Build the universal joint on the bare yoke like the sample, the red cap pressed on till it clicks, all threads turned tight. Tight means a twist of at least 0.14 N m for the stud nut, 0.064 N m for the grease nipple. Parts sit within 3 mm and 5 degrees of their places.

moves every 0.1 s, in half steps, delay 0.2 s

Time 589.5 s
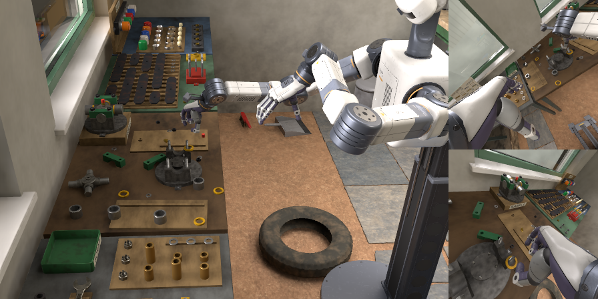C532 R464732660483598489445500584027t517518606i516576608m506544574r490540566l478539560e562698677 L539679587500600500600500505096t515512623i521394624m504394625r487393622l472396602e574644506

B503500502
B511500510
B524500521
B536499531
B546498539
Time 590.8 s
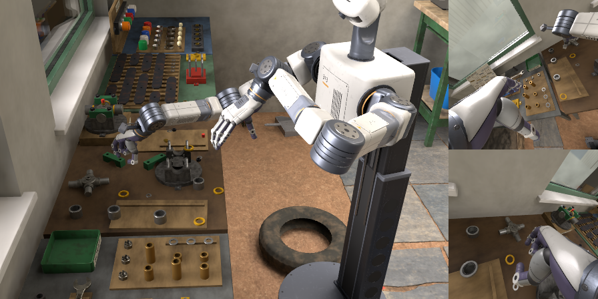C532 R409732601487598485424500565027t517518606i516576608m506544574r490540566l478539560e499698645 L502679552500600500594500533096t515512623i521394624m504394625r487393622l472396602e559644484

B522492520
B511496510
hold
hold
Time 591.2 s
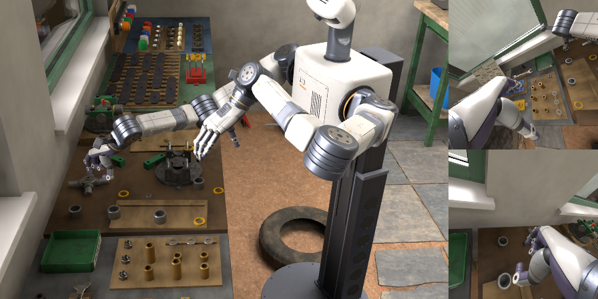C532 R394733581489598484418500557027t517518606i516576608m506544574r490540566l478539560e479698633 L492679541500600500591499542096t515512623i521394624m504394625r487393622l472396602e555644479

hold
R500500500
hold
hold
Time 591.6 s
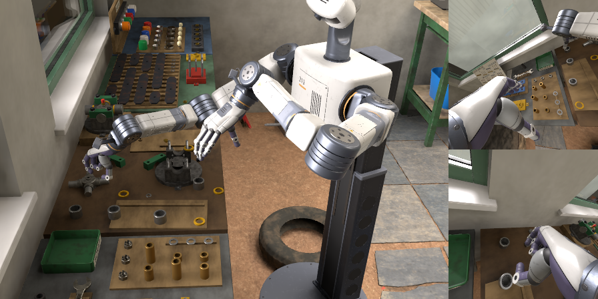C532 R395732580489598483418500557027t517518606i516576608m506544574r490540566l478539560e479698633 L493679541500600500590500543096t515512623i521394624m504394625r487393622l472396602e555644479

hold
hold
R500502500 L502502500
R500514500e500512500 L500514500e500512500
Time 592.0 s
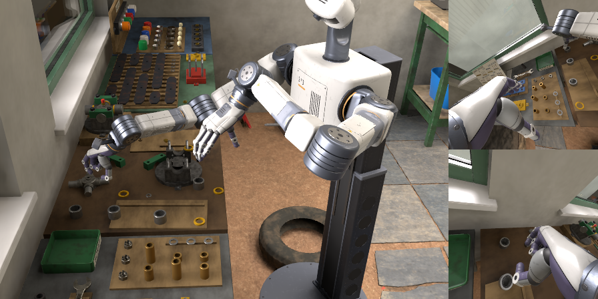C532 R394732580489598483418500557027t517518606i516576608m506544574r490540566l478539560e479698633 L492679541500600500590500543096t515512623i521394624m504394625r487393622l472396602e555644479

R500530500e500530500 L498530500e500530500
R500544500e500542500 L498544500e500544500
R498552500e502546500 L498552500e500548500
R500548500e502544500 L500548500e500544500
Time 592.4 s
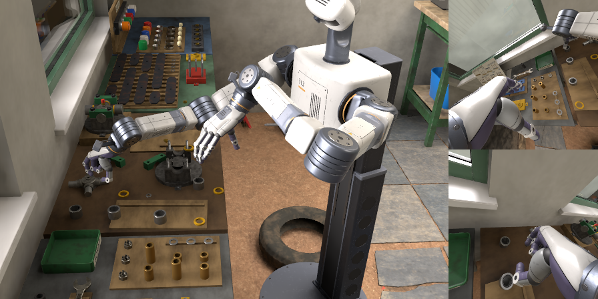C532 R394735580489598483418500557027t517518606i516576608m506544574r490540566l478539560e479701633 L492682541500600500590500543096t515512623i521394624m504394625r487393622l472396602e555647479

R502542500e500542500 L500542500e500542500
R500534500e498538500 L502534500e502538500
R500522500e498530500 L500522500e502528500
hold
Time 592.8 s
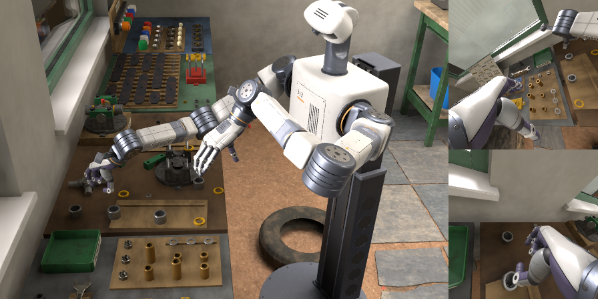C532 R394746580489598483418500557027t517518606i516576608m506544574r490540566l478539560e479711633 L492693541500600500590500543096t515512623i521394624m504394625r487393622l472396602e555656479

R500498500 L500500500
hold
hold
hold
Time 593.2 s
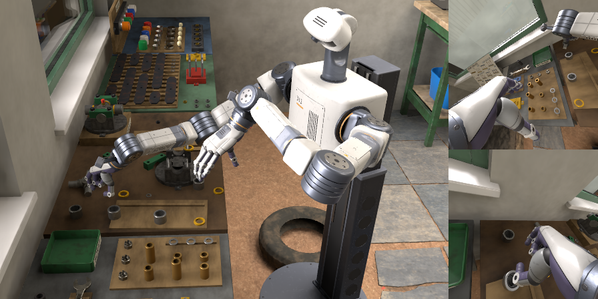C532 R394748580489598483418500557027t517518606i516576608m506544574r490540566l478539560e479715633 L492695541500600500590500543096t515512623i521394624m504394625r487393622l472396602e555660479

R506504498500490500500t500498500i500501499
R514504497502480500500
R526504498502464498500i500501500
R537504495502450498500
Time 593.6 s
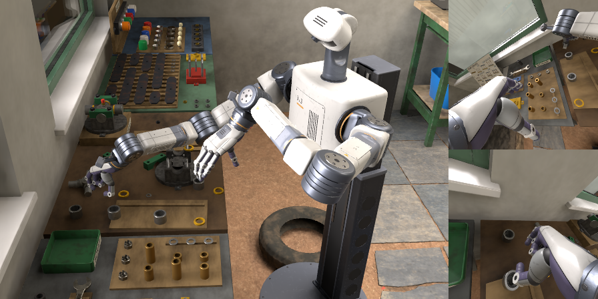C532 R395748580489598483416500555028t517518606i516576608m506544574r490540566l478539560e479715634 L492695541500600500590500543096t515512623i521394624m504394625r487393622l472396602e555660479

R542506495502442500500
R545506493502440500500
R545506493502440498500
R545506493502440498500e504508554
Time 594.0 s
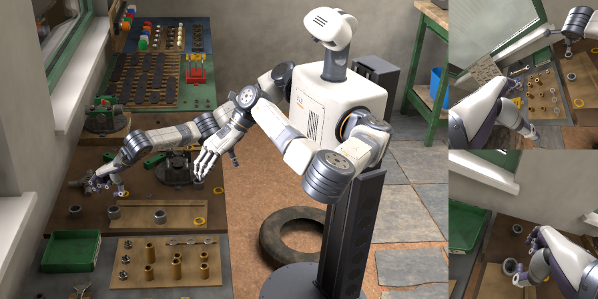C532 R402749579495598483403500524029t517517607i516577608m506544574r490540566l478539560e481721644 L492695541500600500590500543096t515512623i521394624m504394625r487393622l472396602e555660479

R543506493502440500500e502502552
R543506493502440500500
R543506493502442500500
R542506495504442500500
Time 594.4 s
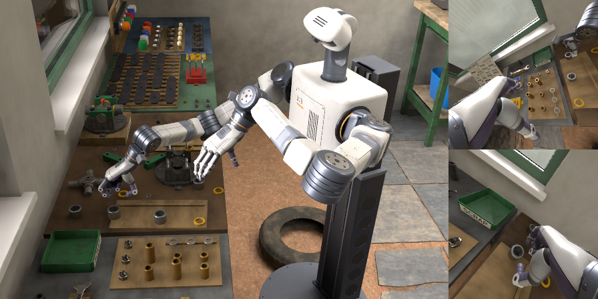C532 R412751578503599485402500480029t517517607i516577608m506544574r490540566l478539560e482724656 L492695541500600500590500543096t515512623i521394624m504394625r487393622l472396602e555660479

R541506493502442502500
R543506491502442502500
R545508493502440502500
R545506493502438502500
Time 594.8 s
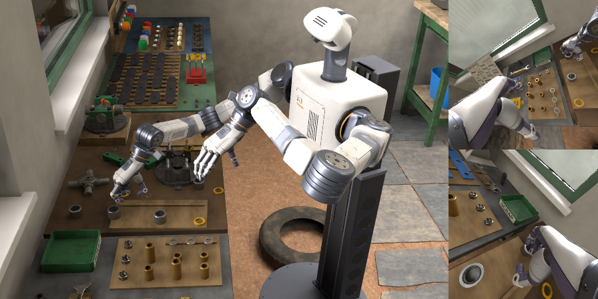C532 R421752576508599489419500441029t517517607i516577608m506544574r490540566l478539560e483724663 L492695541500600500590500543096t515512623i521394624m504394625r487393622l472396602e555660479

R545506493502440502500
R545506493502440502500
R545506493502440502500
R547506494500440502500
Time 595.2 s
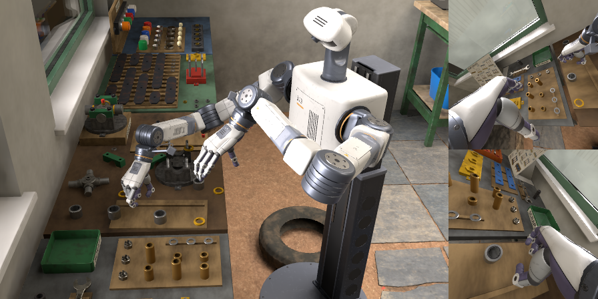C532 R431753575509599495453500412029t517517607i516577608m506544574r490540566l478539560e482723665 L492695541500600500590500543096t515512623i521394624m504394625r487393622l472396602e555660479

R547506494500440502500
R545506493500440502500
R545506491500438502500
R547508492500438504500
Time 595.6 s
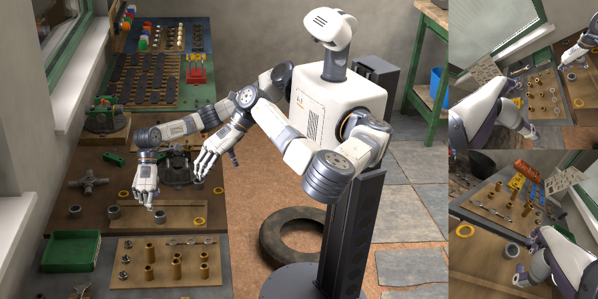C532 R441755574509600499495500400029t517517607i516577608m506544574r490540566l478539560e482722663 L492695541500600500590500543096t515512623i521394624m504394625r487393622l472396602e555660479

R547506494500440504500
R545506493500442502500
R545506493500442502500
R543506493498442502500
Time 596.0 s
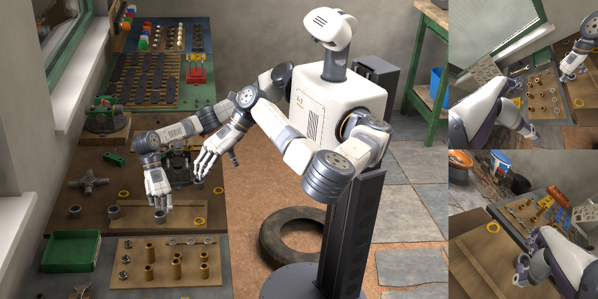C532 R451756572506600502539500408029t517517607i516577608m506544574r490540566l478539560e480721658 L492695541500600500590500543096t515512623i521394624m504394625r487393622l472396602e555660479

R544506495498442502500
R547506494498442502500
R545506493498442502500
R545506493498440500500
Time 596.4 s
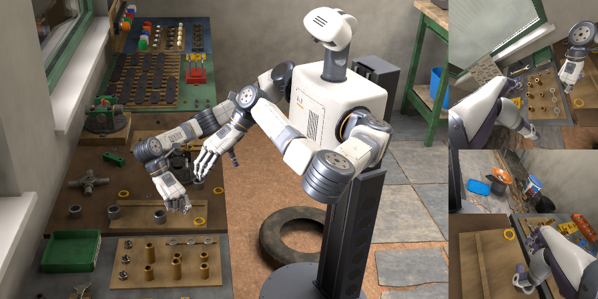C532 R460757571503600503575500433029t517517607i516577608m506544574r490540566l478539560e480720651 L492695541500600500590500543096t515512623i521394624m504394625r487393622l472396602e555660479

R547506494498440500500e497490466
R545508493498440502500e488476473
R540512495498448500500e484466479
R532516496498458500500e489476481
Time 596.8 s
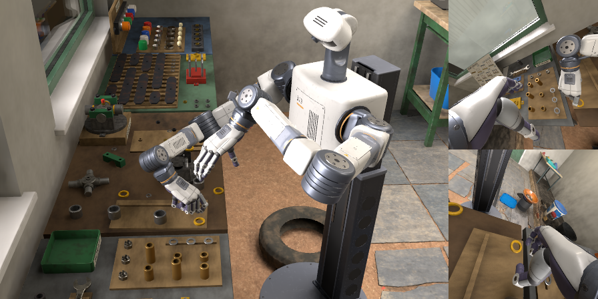C532 R470759570501600502596500472029t517517607i516577608m506544574r490540566l478539560e479719644 L492695541500600500590500543096t515512623i521394624m504394625r487393622l472396602e555660479

R520518498498474500500
R510518499500486500500 L500500500
hold
hold
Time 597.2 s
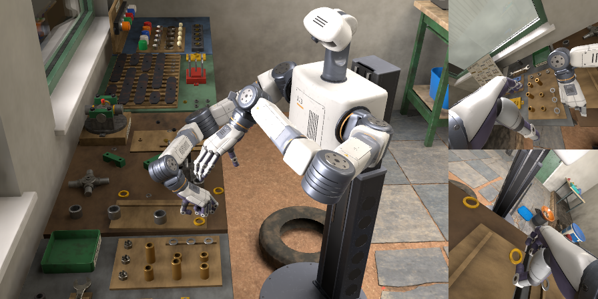C532 R477762569500600500600500503029t517517607i516577608m506544574r490540566l478539560e477715640 L492695541500600500590500543096t515512623i521394624m504394625r487393622l472396602e555660479

hold
hold
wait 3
R498514500
R498526500498500498500
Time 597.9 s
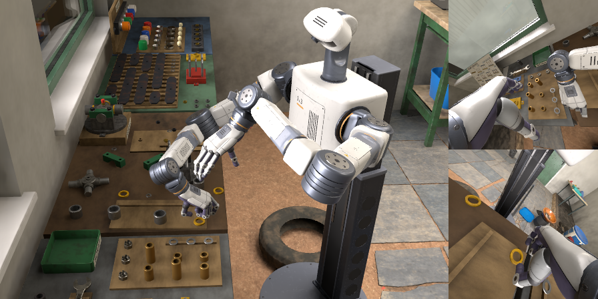C532 R477763569500600500600500505029t517517607i516577608m506544574r490540566l478539560e478715639 L492695541500600500590500543096t515512623i521394624m504394625r487393622l472396602e555660479

R498530498
R498528498
R500522500
R500514500
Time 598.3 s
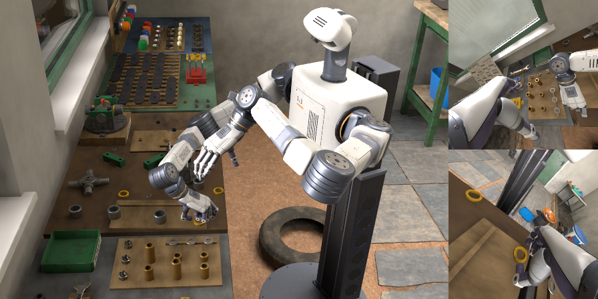C532 R477768569501600500600499505029t517517607i516577608m506544574r490540566l478539560e479717639 L492695541500600500590500543096t515512623i521394624m504394625r487393622l472396602e555660479

hold
Rt499500500
Rt499499500
hold
Rt500505500i501495500
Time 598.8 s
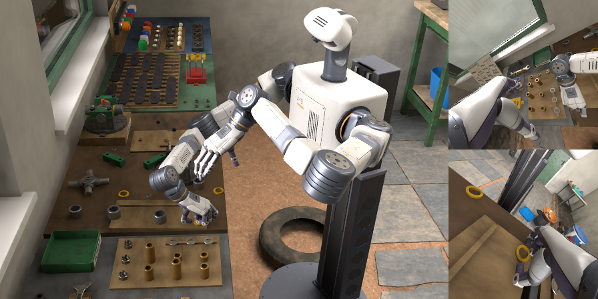C532 R477770569500600499600500505029t516517607i516577608m506544574r490540566l478539560e479718638 L492695541500600500590500543096t515512623i521394624m504394625r487393622l472396602e555660479

hold
Ri500500499
Rt501503500
hold
hold
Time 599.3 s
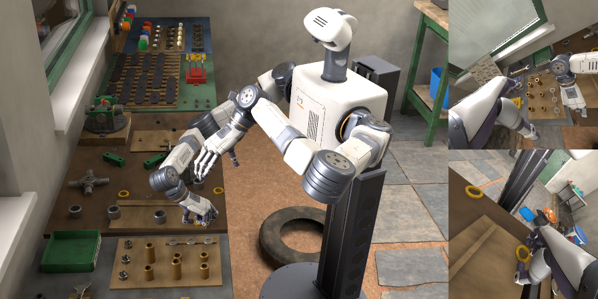C532 R477770569500600499600500505024t516521606i517576608m506544574r490540566l478539560e479718638 L492695541500600500590500543096t515512623i521394624m504394625r487393622l472396602e555660479

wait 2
Rt500497500
Rt500503499i501494499m500500499r500500499l501500499
Rt501509498i502488497m500500497r500500497l501500497
R500502500t501514496i502485495
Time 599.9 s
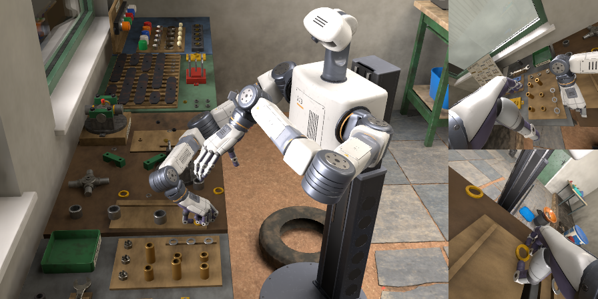C532 R477770569500600500600500505024t516522606i516577607m506544574r490540566l478539560e479718638 L492695541500600500590500543096t515512623i521394624m504394625r487393622l472396602e555660479

Rt501510497m500500497r500500497l501500497
Rt501512497i502485495m500500497r500500497l501501497
Rm500500497r500500497
Rt501512496m500500497r500500497l500500498
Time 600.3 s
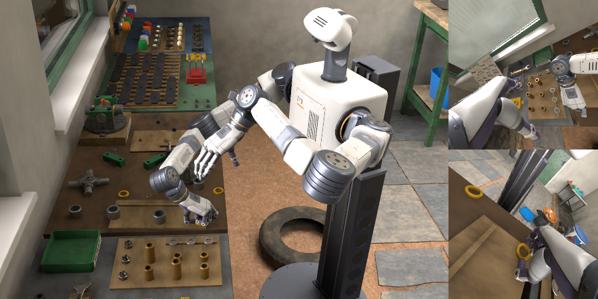C532 R477770568500600500600500505018t517526605i517574607m506544570r490540562l479539556e479718638 L492695541500600500590500543096t515512623i521394624m504394625r487393622l472396602e555660479

Rm500500497r500500497l500500498
hold
R500498500m500500497r499501498l500501498
R500490500
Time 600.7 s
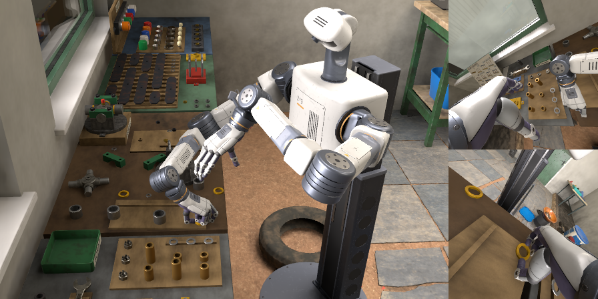C532 R477770568500600500600500505018t517526606i517573607m506544566r491540559l479540553e479718638 L492695541500600500590500543096t515512623i521394624m504394625r487393622l472396602e555660479

R498476502500502500500
R498462506500508500500m500501499r500501499l500501499
R493450515500520500500
R486444527500532500500
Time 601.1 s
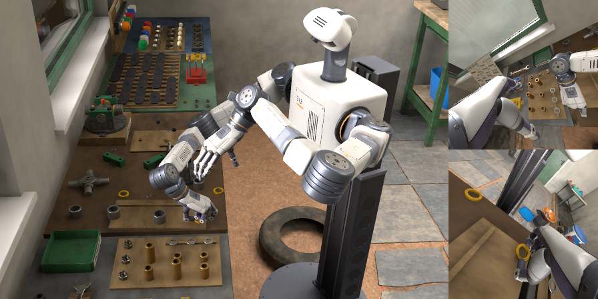C532 R477767569500600500600500504018t517525606i517572607m506544564r490541557l479541552e479717639 L492695541500600500590500543096t515512623i521394624m504394625r487393622l472396602e555660479

R481444535500542500500r500502499
R479446539500548498500e490484573
R479446539500550498500
R479446539500550500500
